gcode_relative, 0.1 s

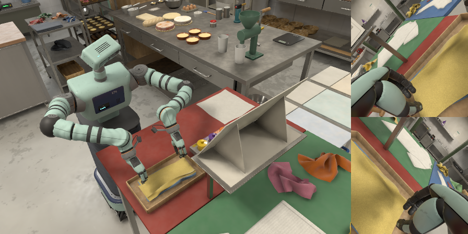R 655 -108 916, 0 0 -100, 100 0 0, 19, tips 13 23 104, 18 55 105, 3 55 105. L 647 102 917, 1 0 -100, -100 0 -1, 18, tips 13 -24 105, 18 -54 105, 3 -54 105. Base. Camera 1370 -368 1828, -66 43 -62, 59 80 -7

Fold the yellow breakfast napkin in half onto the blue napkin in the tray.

T1 G91 G1 X6.1 Y-0.6 Z-1.1 A0.0 B0.0 C0.0 S22.1
T1 M100 (index) 0.0 1.2 0.0
T1 M100 (middle) 0.0 0.9 0.0
T2 G91 G1 X0.0 Y0.0 Z0.0 A0.0 B0.0 C0.0 S18.1
